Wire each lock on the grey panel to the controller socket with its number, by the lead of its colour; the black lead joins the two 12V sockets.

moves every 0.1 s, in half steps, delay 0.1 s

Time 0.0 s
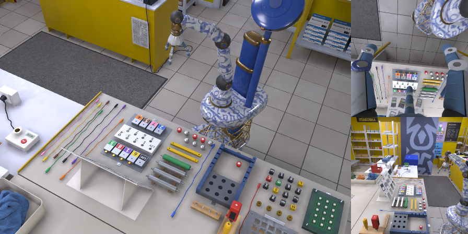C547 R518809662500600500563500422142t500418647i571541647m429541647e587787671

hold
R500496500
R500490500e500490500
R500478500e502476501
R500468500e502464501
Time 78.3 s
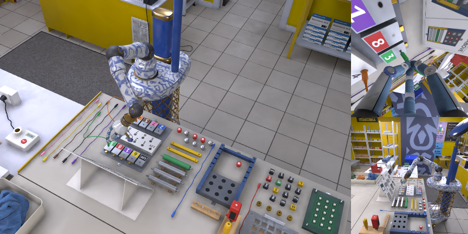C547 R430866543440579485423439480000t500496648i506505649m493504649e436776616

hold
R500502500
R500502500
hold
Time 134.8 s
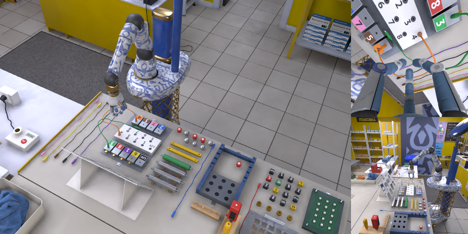C547 R436855586515599505401515497017t500484647i514508647m486508647e456745639

R491596529506508472500
R505584515504504484500
R508564507502504490500
R506534502
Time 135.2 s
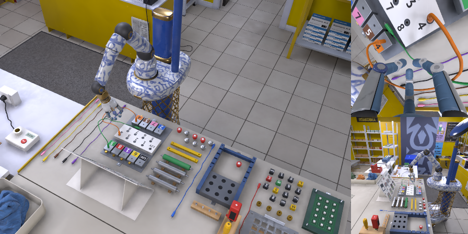C547 R435872592533594508406533503017t500484647i514508647m486508647e446754630

hold
hold
hold
R503510508
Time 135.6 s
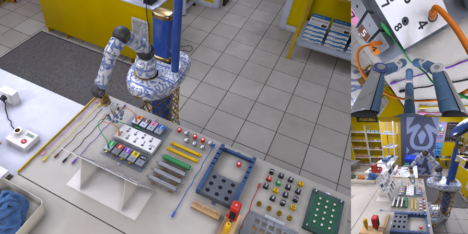C547 R435875592534594508406534504017t500484647i514508647m486508647e445755630

R508522514
R510528513
R510528506
R507524503
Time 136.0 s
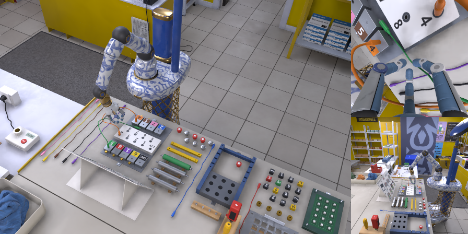C547 R437880594534594508406534504017t500484647i514508647m486508647e444756628

R506518502
R504510501
hold
hold
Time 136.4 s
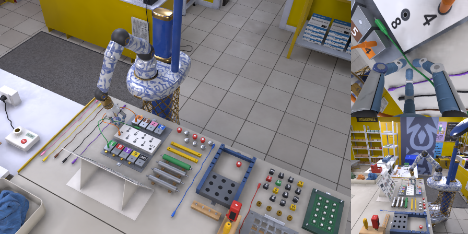C547 R438883594534594508406534504017t500484647i514508647m486508647e444757627

hold
R499504504t500505500i495497500m504498500
R500508506
Rt500505500i495497500m504498500
R499502502t500505500i495497500m505497500
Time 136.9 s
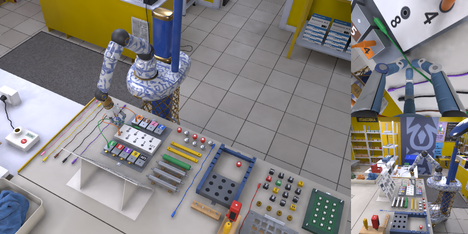C547 R438884595534594508406534504009t500488647i510506647m489506647e443758627

Rt500505500i495497500
Rt500506500i494496500m505497500
Rt500506499i493496498m506497499
R500498500t500507499i492495498m507496499
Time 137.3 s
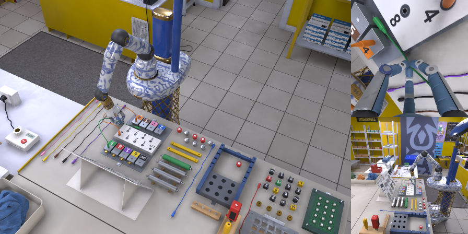C547 R438884595534594508406534504002t500493648i507504649m491505648e443758627

R500494500t500507499i496497498m508496498
R500488500t500506497i491495495m509496495
R500474500t500512494i484491491m515492491
R500460500t500516491i479488487m520489487
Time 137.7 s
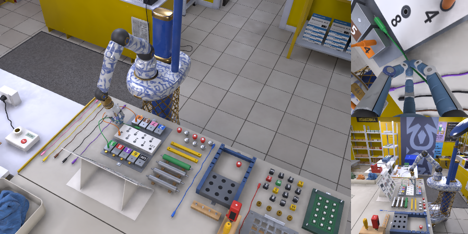C547 R438882595534594508406534504000t500494649i507504649m492505649e444756629

R502448501
R500446500
R500464500
R500486500
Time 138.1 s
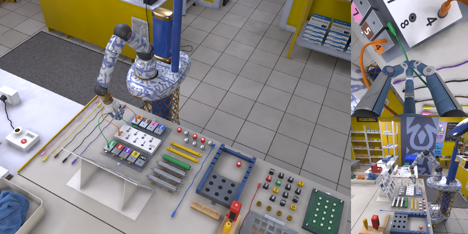C547 R438872595534594508406534504000t500495648i506504649m492505649e447751633

hold
hold
hold
hold
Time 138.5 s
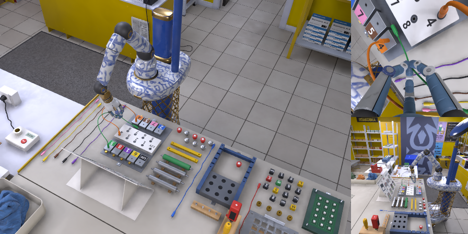C547 R438871595534594508406534504000t500495648i506504649m492505649e447751633

R501484498500498500500
R499466497500496500500
R496448499499496502500
R494438498499496502500
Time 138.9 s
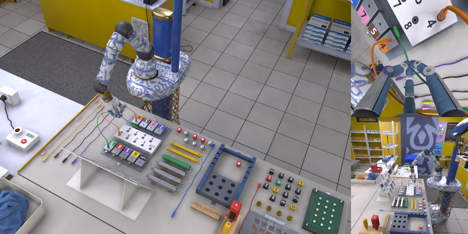C547 R438867595534594508406534502000t500495648i506504649m492505649e449748636

R495428496497494501500
R495418496498492499500
R495410496500492500500
R495406496499492502500
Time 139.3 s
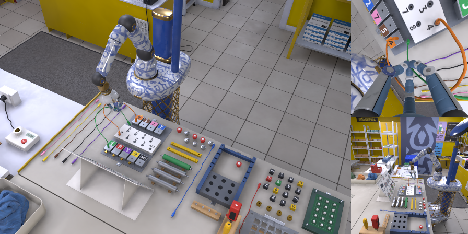C547 R437851594532594508406533497000t500495648i506504649m492505649e454743644

R493404495499490502500
R486406497497486501500
R475414499497480501500
R461422500497472501500
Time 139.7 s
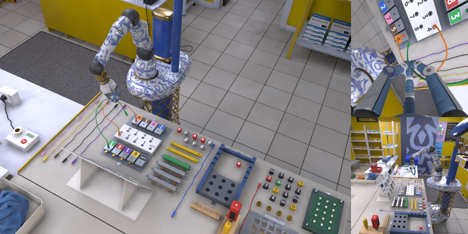C547 R435834593530595509405531490000t500495648i506504649m492505649e456740649

R447438503497462501500
R435458507497458501500
R430474509497454501500
R428488508497454501500
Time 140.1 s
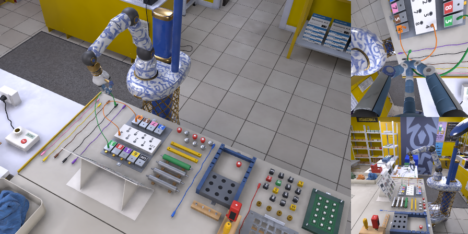C547 R423820595526596514412529463000t500495648i506504649m492505649e453741649

R427498510497452501500
R427506510497452501500
R434520509497454501500
R440538506498456499500
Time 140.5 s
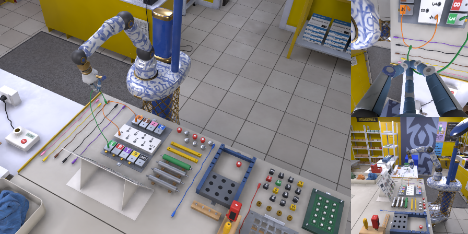C547 R408820597520596520429528435000t500495648i506504649m492505649e446745645

R458562503499464497500
R474576501501474498500
R487578499503482499500
R494572498502488501500
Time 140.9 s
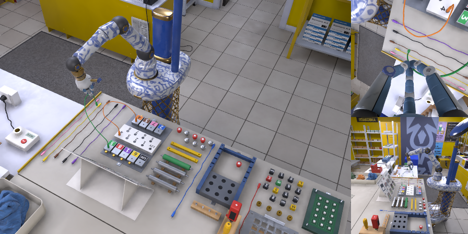C547 R400831597517596523446529421000t500495648i506504649m492505649e442748641

R499560497502492501500
R501548498502494501500
R500536500501496498500
R500526500500496500500
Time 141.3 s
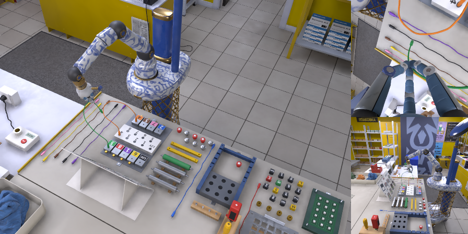C547 R399845597515595527452531418000t500495648i506504649m492505649e438753636

R500514500500498500500
hold
hold
hold
